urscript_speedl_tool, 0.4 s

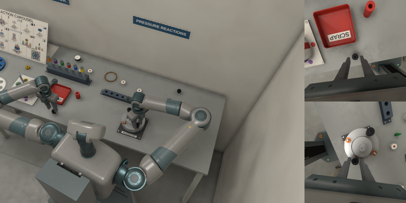R 7 1511 855, 0 100 -1, 73 0 69, 36. L -532 1569 984, 0 100 0, 92 0 -39, 40. Base. Camera 1623, 5 83 56, 100 -6 0

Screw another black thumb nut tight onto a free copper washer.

speedl(in_tool([-0.001, 0.000, 0.001, 0.02, 0.00, 1.95]), a=5) # right
rq_move(235) # right
speedl(in_tool([0.000, 0.000, 0.000, 0.00, 0.00, 0.00]), a=5) # left
rq_move(175) # left
set_base([0.000, 0.000, 0.000])
